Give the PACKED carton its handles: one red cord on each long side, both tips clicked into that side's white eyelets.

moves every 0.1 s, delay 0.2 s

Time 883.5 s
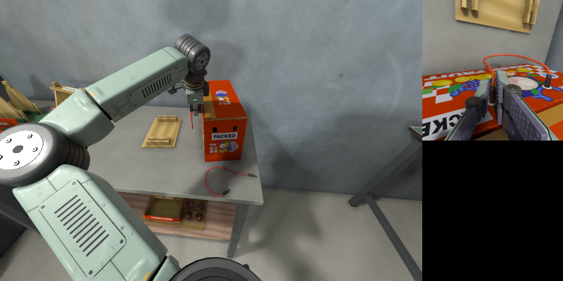C541 R485582389495590543491456589008e432551296

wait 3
R498500500
hold
hold
R498500500500500500517
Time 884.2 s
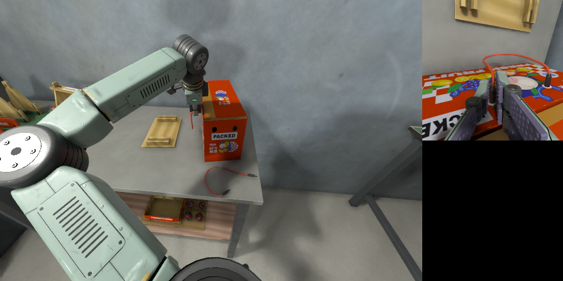C541 R484582389496590544491456589008e431551296

hold
hold
hold
hold
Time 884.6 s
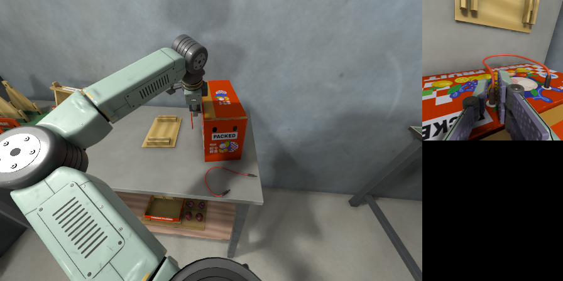C541 R484582389496590544491456589017e431552295

hold
R497494496500500501513
R492483490
R489472481500502501500
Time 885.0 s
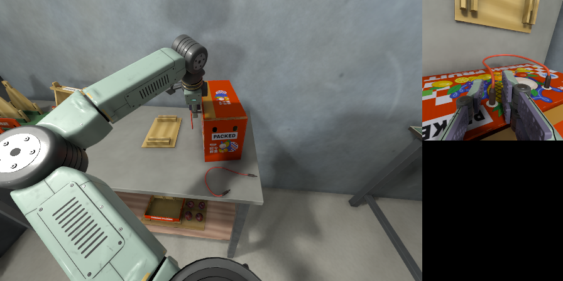C541 R484581389496590544491456589025e431552295

R490466471499505503500
R496468463498507504500e494489480
R504474457497508504500
R514483454497508503500
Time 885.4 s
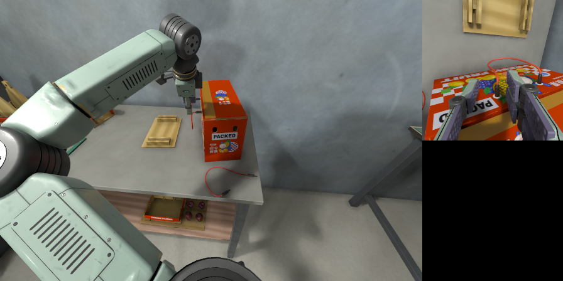C541 R480570379495590544497456590038e429547289

R524491455497506501500
R532499458497504500500
R537507461497503500500
R540516467496503499500
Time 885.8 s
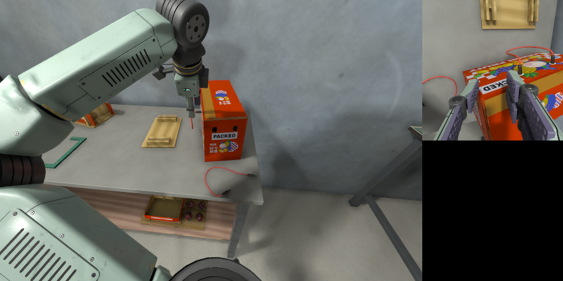C541 R487563361496591541507459591038e427543281

R540524473494503498500
R540531480493503499500e509501520
R538536486493504499500
R536540491492504499500
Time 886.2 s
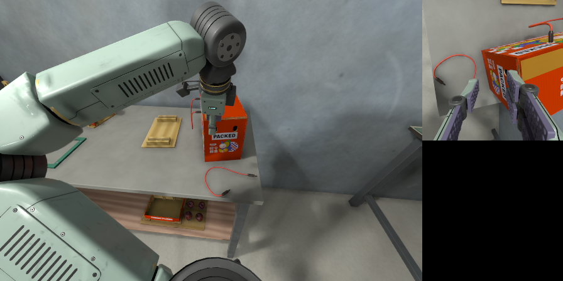C541 R503570347499593536510464593038e429541282

R534543495490504499500
R533544499489504500500
R531543502488503500500
R529543503488503500500e523515537
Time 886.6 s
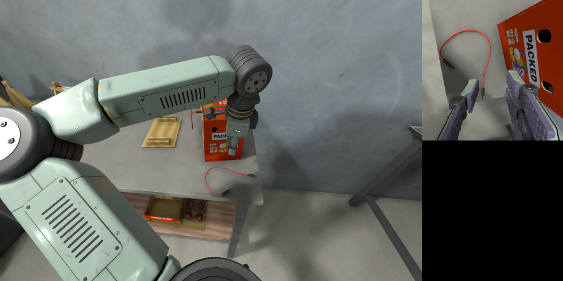C541 R518588344501597524516476596038e435542293

R524541503488503501500e521519534
R517534502489503501500
R511525501492502500500
R506515500496501500500
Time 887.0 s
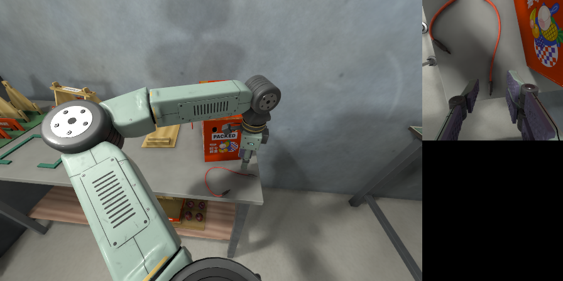C541 R530606345500600506520494598038e444547308

hold
R500500500500500499500
hold
R500500500
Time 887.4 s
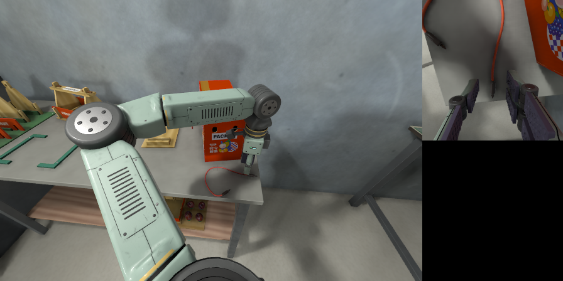C541 R532611345499600500522500598038e448551313

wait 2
R501500501
hold
R501500500
hold
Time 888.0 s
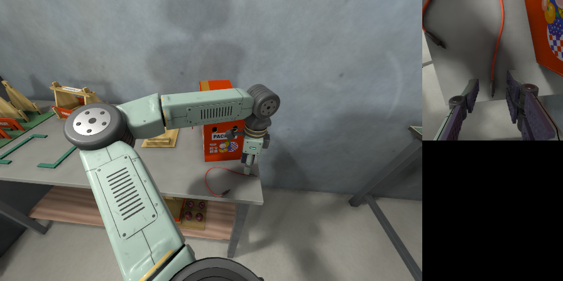C541 R532611345500600500522500598038e447551313

hold
R502508500500500500487
R504515499
R504518498
R504518498
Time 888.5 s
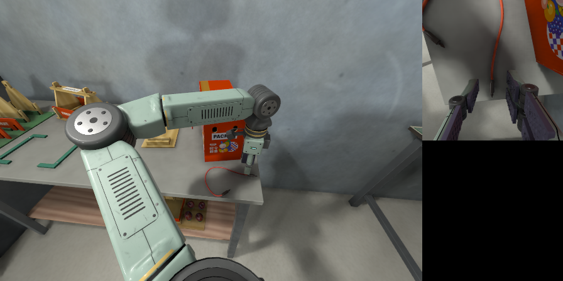C541 R533612346500600500521500598038e448552314

R503516499
R501513500
R500509500
R500505500
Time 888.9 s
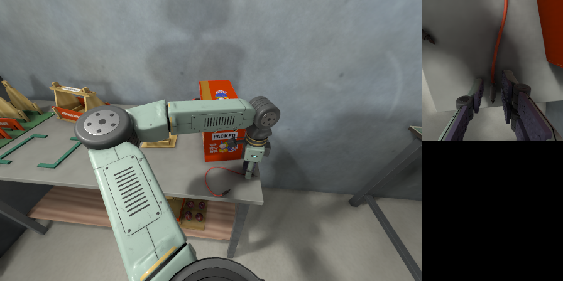C541 R534620345500600500522500598025e449554316

hold
R500502500500500500475
hold
hold
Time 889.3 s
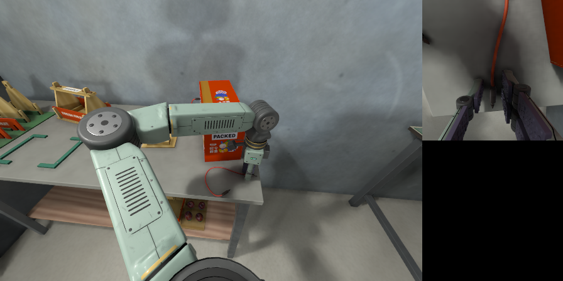C541 R534622345500600500522500598025e449555316

hold
R500502501500500500500
hold
hold
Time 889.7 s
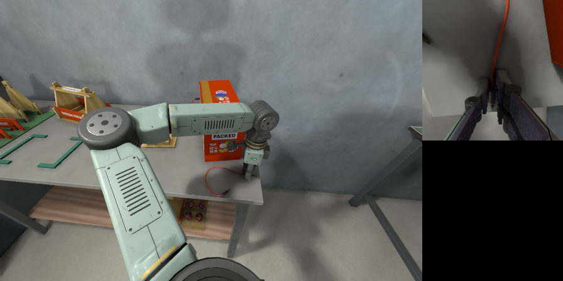C541 R534622345500600500522500598008e449555316

hold
hold
hold
R502490501503504499500
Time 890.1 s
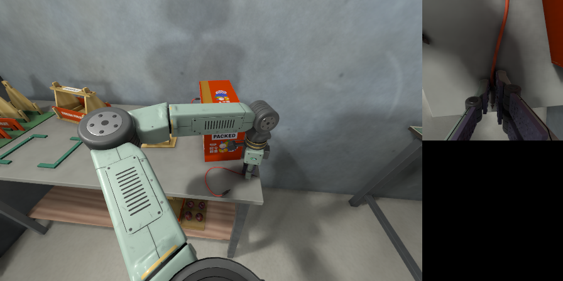C541 R534622345500600500522500598008e449555316

R506479501506511499500
R519472500512526499500
R533472500517539499500e511495506
R542473504518546501500
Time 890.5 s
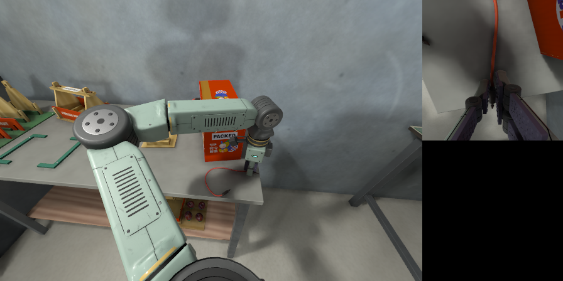C541 R536616345501600506533494594008e449553315

R545474508516546504500
R544474516515546507500e530496517
R539474522514545509500e532510521
R530474529512546513500e527509517
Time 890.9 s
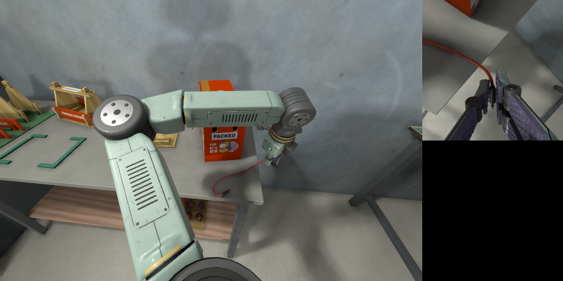C541 R554605348509596527584478550008e457550319

R519476534512547516500
R503478538512547518500
R490481540511545519500
R481484540509540520500
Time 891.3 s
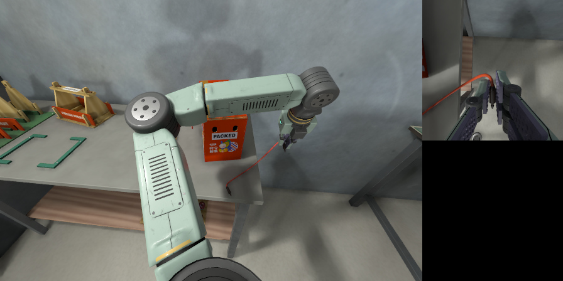C541 R565594360512593536598494482008e469552326

R478486537507537521500
R477487535506535521500
R478488533504533520500
R480489531503530519500
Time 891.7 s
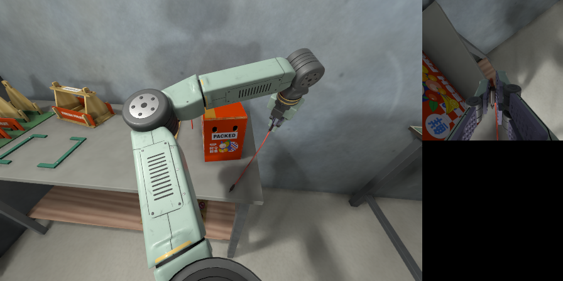C541 R557587377507591541570524433008e468550325

R482490528503526518500
R483493524502521516500
R485495520501517513500
R488497514501512509500
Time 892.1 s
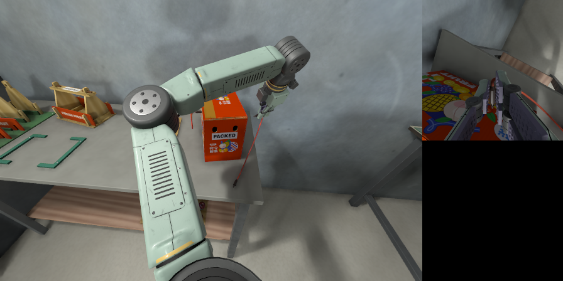C541 R549583389500591543528541413008e469547325

R492498509501507506500
R496499504501503503500
R499500501500501501500
hold
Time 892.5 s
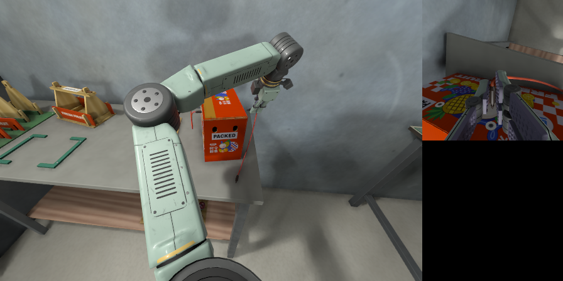C541 R544582395496590544510544411008e470546324

hold
hold
hold
hold
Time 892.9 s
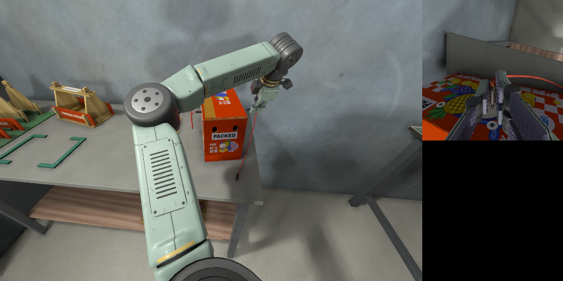C541 R544582395495590544509544411008e470546324

hold
hold
hold
hold
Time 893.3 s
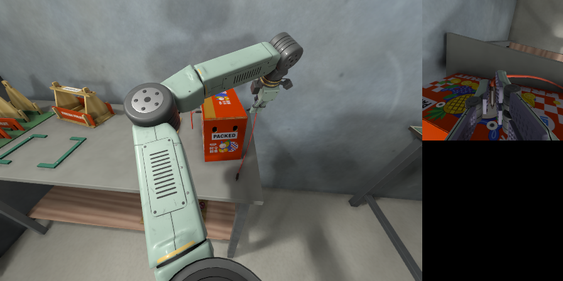C541 R544582395496590543509544411008e470546324

hold
hold
hold
hold
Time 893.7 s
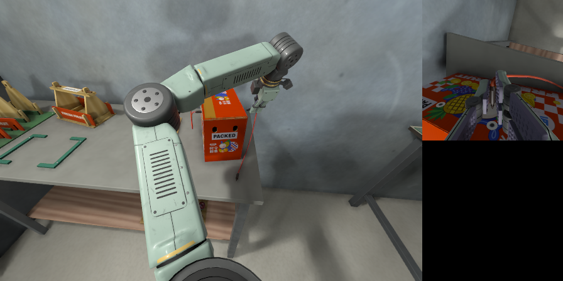C541 R544582395496590543509544411008e470546324

hold
hold
hold
hold
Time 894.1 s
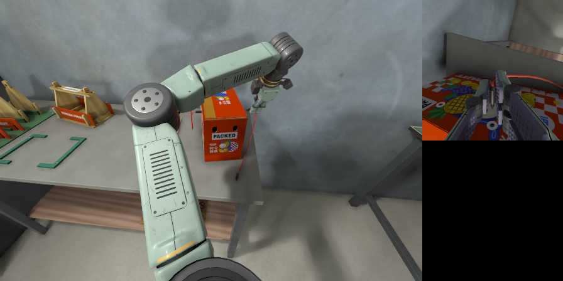C541 R544582395496590543509544411008e470546324

hold
hold
hold
hold
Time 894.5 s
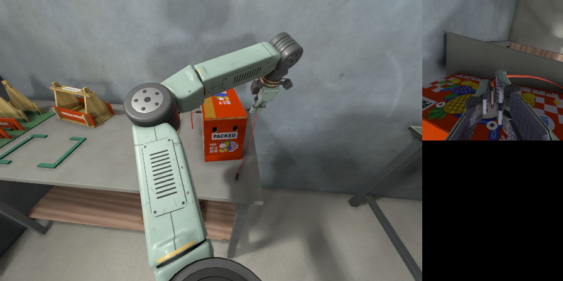C541 R544582395496590543509544411008e470546324

hold
hold
hold
hold
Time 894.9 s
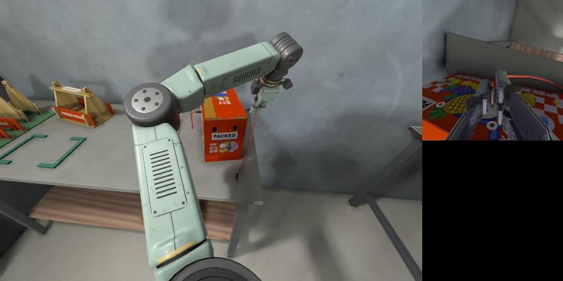C541 R544582395496590543509544411008e470546324

R496500500
R492500500
R488500499
R486500499
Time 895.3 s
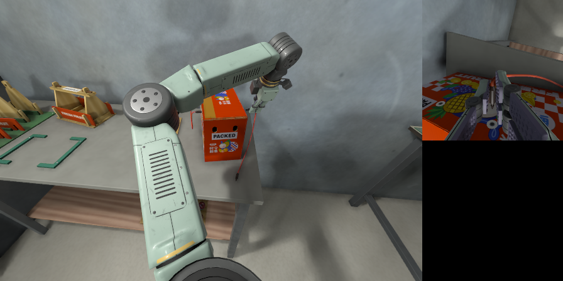C541 R543582395495590544509544411008e470546324

R488500499
R490500499
R491500499
R491500499
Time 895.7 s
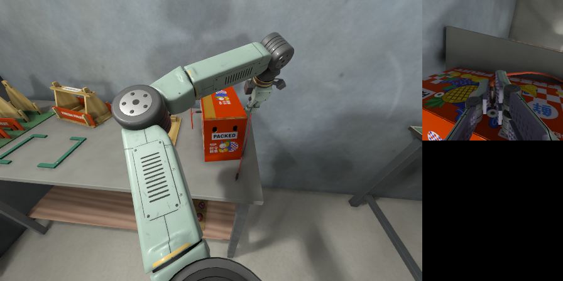C541 R538582394496590544509544411008e466546322

R491500499
R490501499
R489501500
R488501500
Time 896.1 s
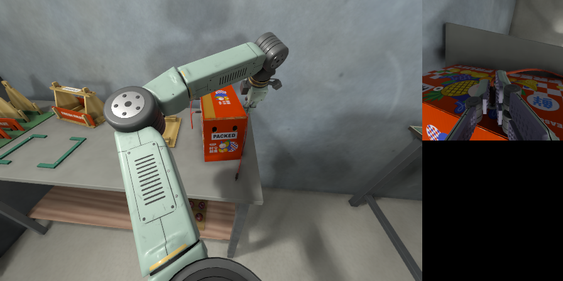C541 R535581394496590544509544411008e462547321

R489501500
hold
hold
hold
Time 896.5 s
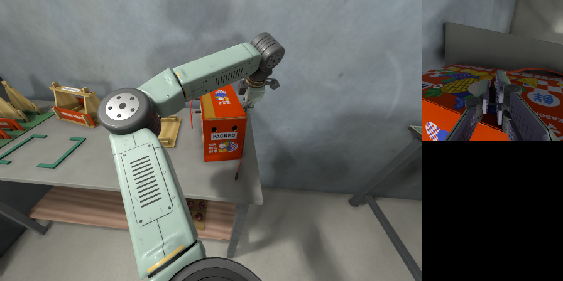C541 R533581394497590544509544411008e460547320

hold
hold
R495501501
R498501501
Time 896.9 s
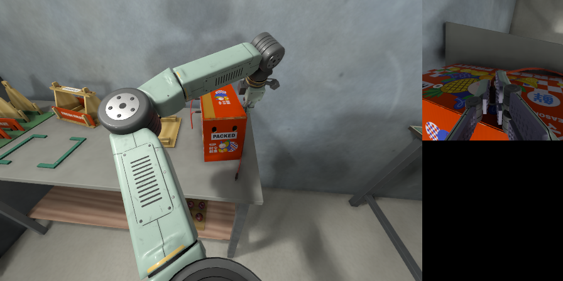C541 R533581394497590544509544411008e460547320

R500501501
R501501501
hold
hold
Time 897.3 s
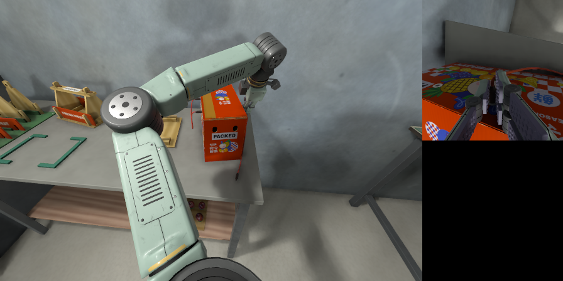C541 R534581394496590544509544411008e462547321

R500500501500500500517
hold
hold
hold
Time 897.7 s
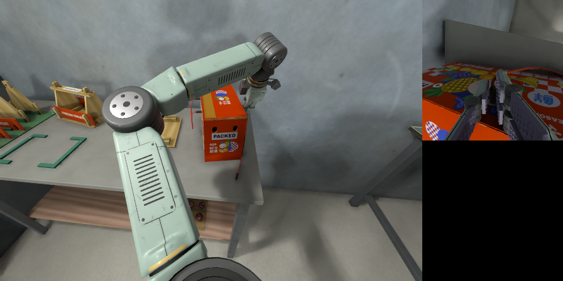C541 R534581394495590543509544411012e462546321

hold
hold
R504495497500500500513
R509485493500499499500
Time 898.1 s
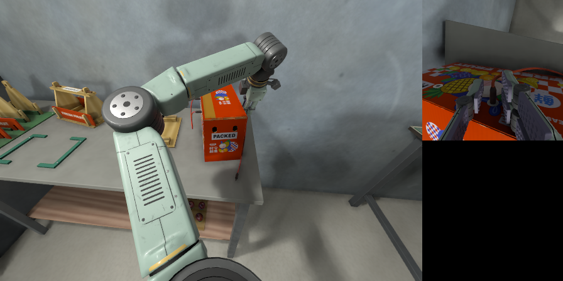C541 R534581394495590543509544411025e462546321

R516481483500497496500e505494500
R520487470499494492500
R521496461498490489500
R518503455498488488500
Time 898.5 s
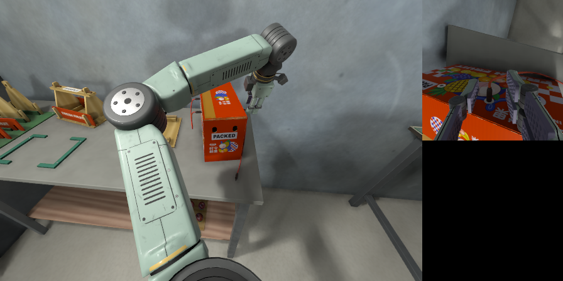C541 R539576389498590543514543411038e464545321

R514508452497487489500
R508511451495486490500
R501516454494484491500
R492523458492483492500
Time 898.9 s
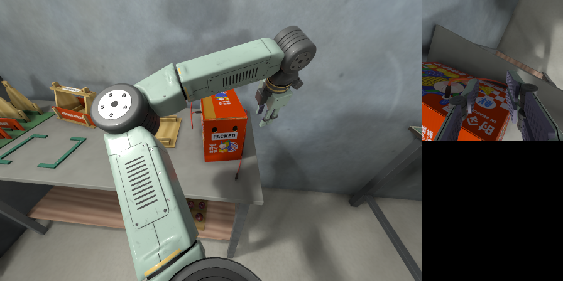C541 R546578370505591541536537414038e460544318

R484530466490484493500
R477536474489484495500
R473539482488484497500
R469540485485484498500
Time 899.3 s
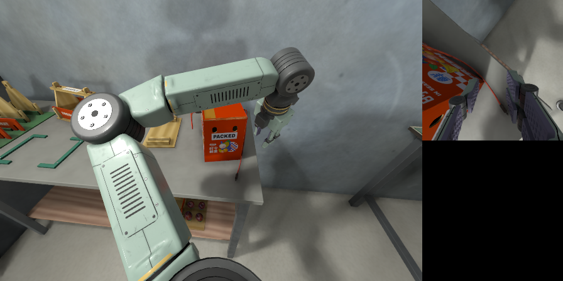C541 R542588353507594532558522422038e452547315

R471537489484484500500e482522495
R474533491484484501500
R482526494486488502500
R488520496489492502500
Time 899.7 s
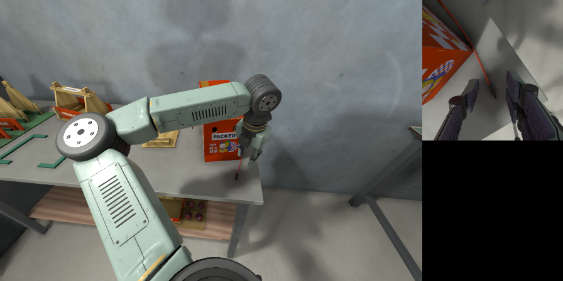C541 R530604347503599513576506435038e443555311

R494512498494496502500
hold
hold
R500499500500500500500
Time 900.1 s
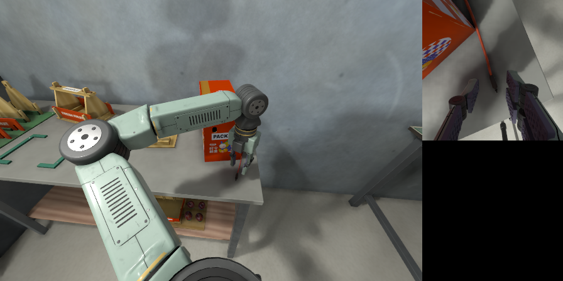C541 R525611346500600500582500443038e442559312

hold
R500504500500500500487
R501511501
R501517501500499500500
R501519501
